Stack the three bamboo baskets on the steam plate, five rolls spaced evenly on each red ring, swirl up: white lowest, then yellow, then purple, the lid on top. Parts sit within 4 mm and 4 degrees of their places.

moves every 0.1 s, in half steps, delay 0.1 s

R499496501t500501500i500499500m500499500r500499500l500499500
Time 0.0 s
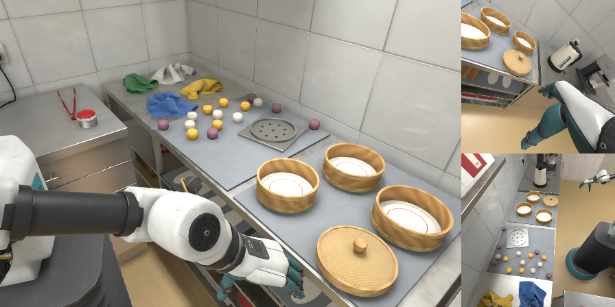C536 R508623322500600500597500526096t515488623i521606624m504606625r487607622l472604602e413546289

Rt500512501i500488501m500488500r500488500l500491505
R499492501t500512501i500486501l500492504
Rt500514501i500487501m500488500r500489500
Rt500513500i500488500m500488500r500488500l501489503
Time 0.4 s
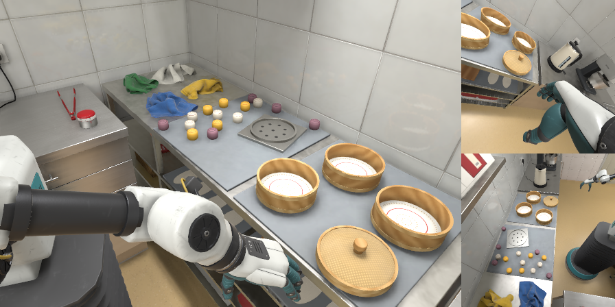C536 R508622322500600500597500526077t515501624i521591626m504594625r488595622l472594607e413545289

R497496503t500512500i500489500m500488500r500488500l500487502
Rt500510500i500490500m500488500r500489500l500494501
Rt500507500i500499500m500499500l500497499
Rt501519497i500493499m500496499r500496500l500498499
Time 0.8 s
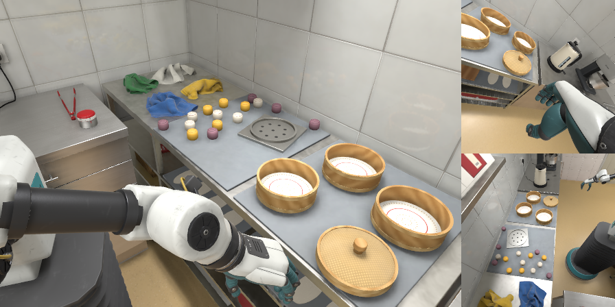C536 R508622322500600500597500526051t515514625i521580626m504581625r488581622l473584610e413545289

Rt500503500i500496500m500498500
R499496501t501513498i500489499m500492499
R500494497t499492501i500502500m500499500
R502490490499498499500
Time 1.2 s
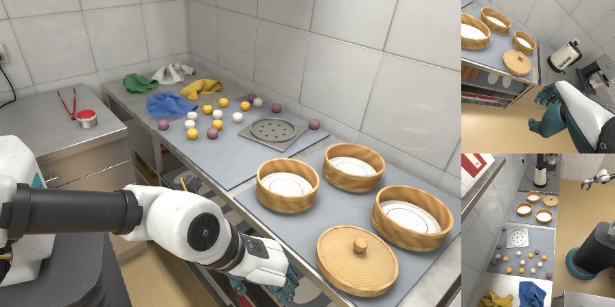C536 R508622322500600500597500526035t516525623i521572625m504576625r488579622l473581609e413546289

R503486483
R504482475499498496500t500496500
R502480465497496497500
R503478456497494497500
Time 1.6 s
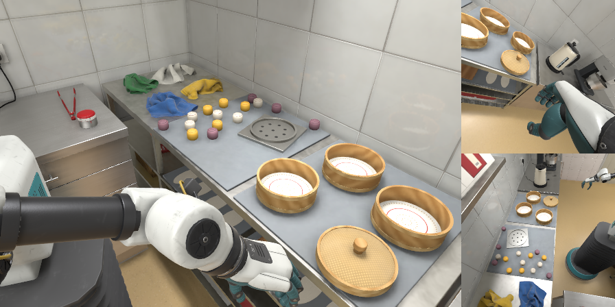C536 R509619317502600499596499528048t515516624i521578625m504579625r488579622l473581609e412549283

R503478448497494497500
R503480442497494497500
R502482435497492497500
R499486432496490498500
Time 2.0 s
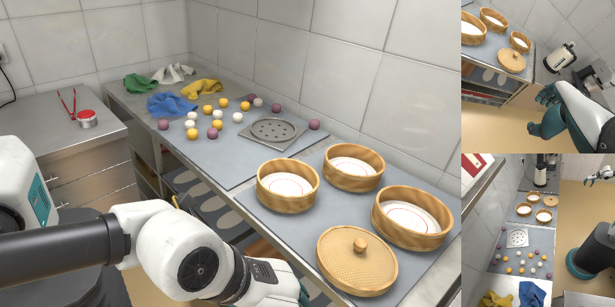C536 R510616305504600498595497532048t515515624i521578625m504579625r488579622l473581609e409557272

R496492429497488500500
R493500429497486500500
R493508429499482501500
R491516432500480503500
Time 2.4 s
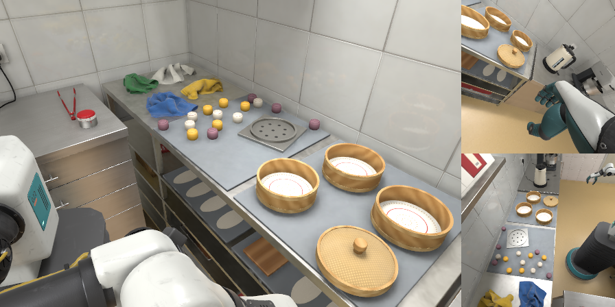C536 R509616291504600497591497541048t515515624i521578625m504579625r488579622l473581609e408572260

R490524437501478504500
R489534445503476503500
R490544454504472504500
R490552466507468504500
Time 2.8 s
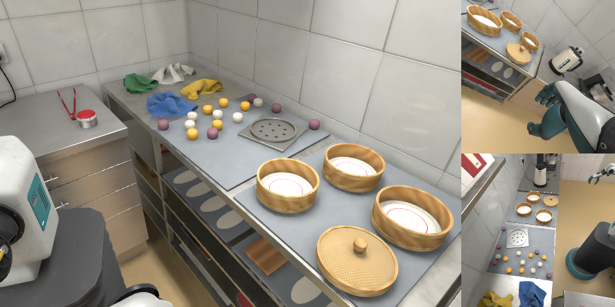C536 R507621280503600500585498553048t515515624i521578625m504579625r488579622l473581609e409586253

R491556476507464504500e524600488
R492558488508462503500e533606494
R493560498507462502500e537594507
R494558508508460500500
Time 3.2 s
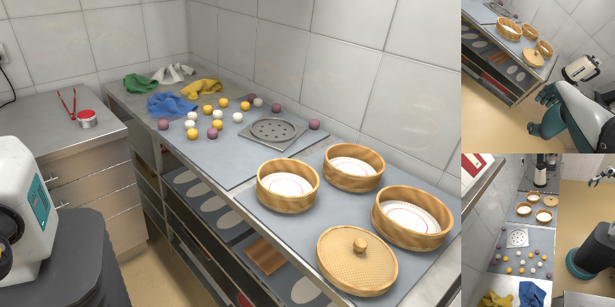C536 R506633276500600506570496572048t515515624i521578625m504579625r488579622l473581609e414606250

R495558518510460499500
R496552525511458497500
R499550531513460496500
R500544535513462496500
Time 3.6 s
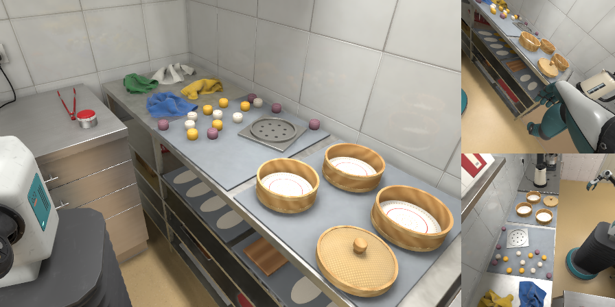C536 R506645280499599514545488589048t515515624i521578625m504579625r488579622l473581609e423626254

R499538537513464496500
R499532537510466496500
R500526535509470495500
R499520531507476496500
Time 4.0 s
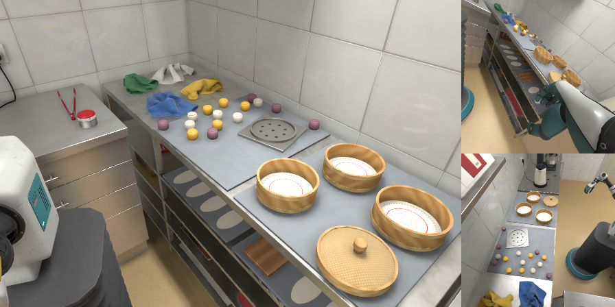C536 R506653287498598521523480595048t515515624i521578625m504579625r488579622l473581609e430636260

R499514525507480496500
R499510520506486497500
R498504516503490497500
R497500508
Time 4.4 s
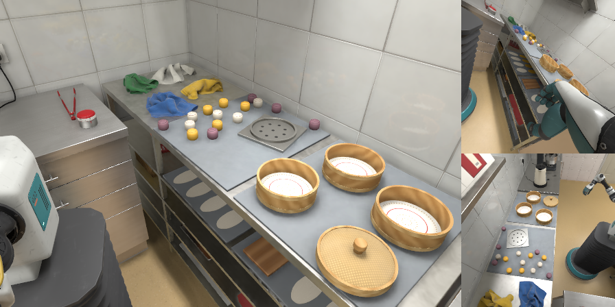C536 R507656291497597525512476596048t515515624i521578625m504579625r488579622l473581609e434640264

hold
hold
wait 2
R496496504
R496494504
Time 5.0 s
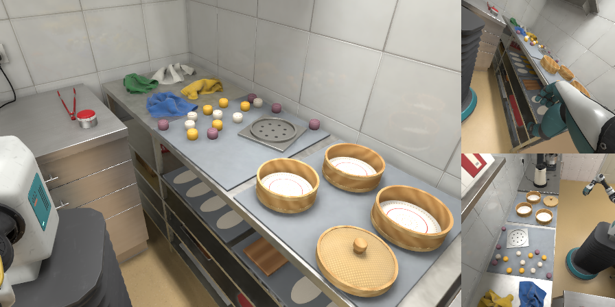C536 R506656291497597524511476596048t515515624i521578625m504579625r488579622l473581609e434640264

hold
hold
hold
B500500501
B505506510
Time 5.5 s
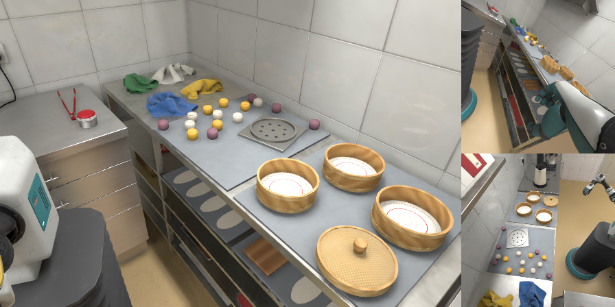C536 R506655291497597524511476596048t515515624i521578625m504579625r488579622l473581609e434640264

B514516526
R500496508 B522527543
B526532552
B526532551
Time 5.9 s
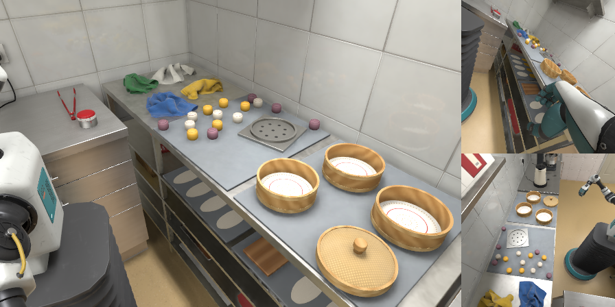C536 R516655311496597525503476597048t515515624i521578625m504579625r488579622l473581609e444640275

B520524538
B511512520
B508507514
B515511525
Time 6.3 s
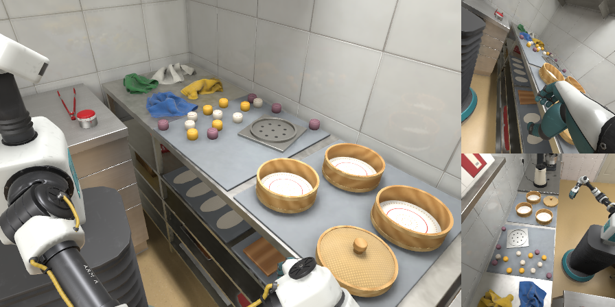C536 R527655338493597523493476597048t515515624i521578625m504579625r488579622l473581609e460639296

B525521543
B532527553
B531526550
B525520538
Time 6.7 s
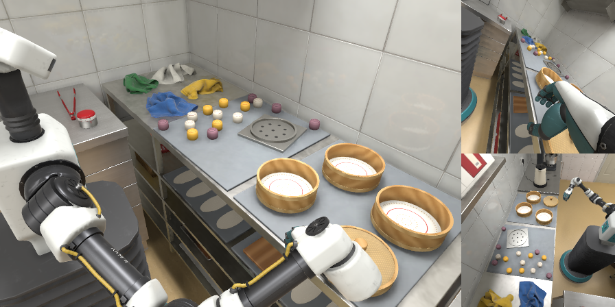C536 R539655372490597522480476595048t515515624i521578625m504579625r488579622l473581609e478640323

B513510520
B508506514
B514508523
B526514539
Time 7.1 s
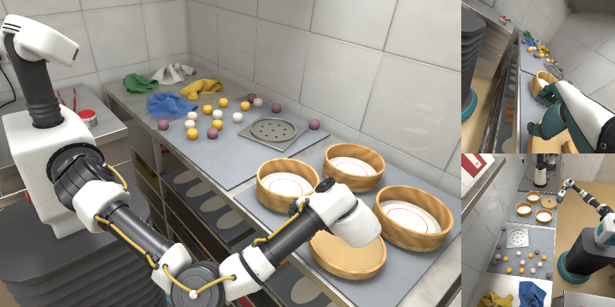C536 R541655384489597522474475593048t515515624i521578625m504579625r488579622l473581609e485638333

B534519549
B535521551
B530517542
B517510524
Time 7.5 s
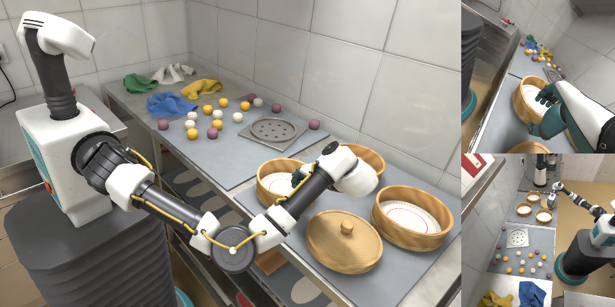C536 R551656425485597519462477589048t515515624i521578625m504579625r488579622l473581609e501640363

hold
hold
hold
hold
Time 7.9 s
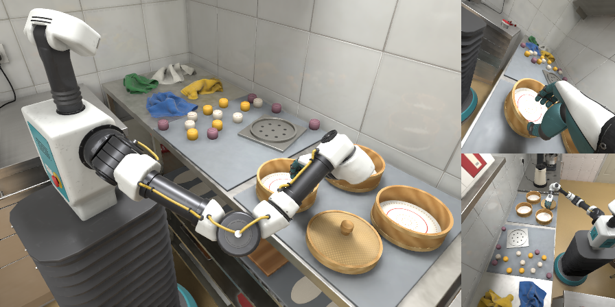C536 R550655423486597520461476589048t515515624i521578625m504579625r488579622l473581609e501639364

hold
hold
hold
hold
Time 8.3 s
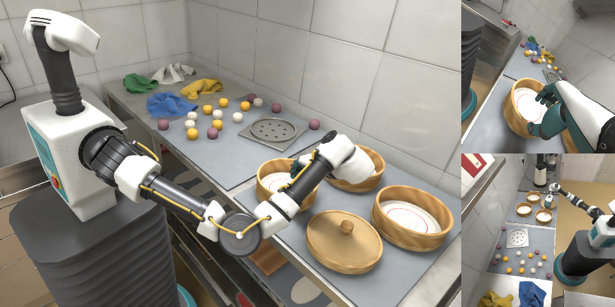C536 R551655427485597520461476589048t515515624i521578625m504579625r488579622l473581609e502640365

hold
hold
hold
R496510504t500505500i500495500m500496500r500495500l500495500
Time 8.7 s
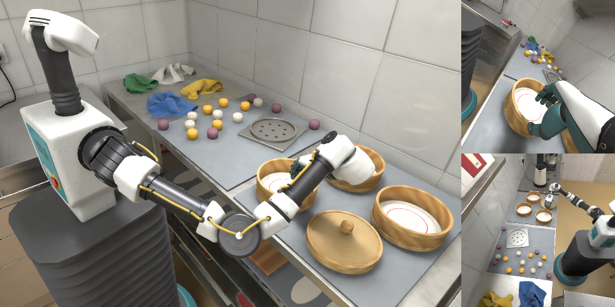C536 R551655426485597520461476589048t515515624i521578625m504579625r488579622l473581609e502640365

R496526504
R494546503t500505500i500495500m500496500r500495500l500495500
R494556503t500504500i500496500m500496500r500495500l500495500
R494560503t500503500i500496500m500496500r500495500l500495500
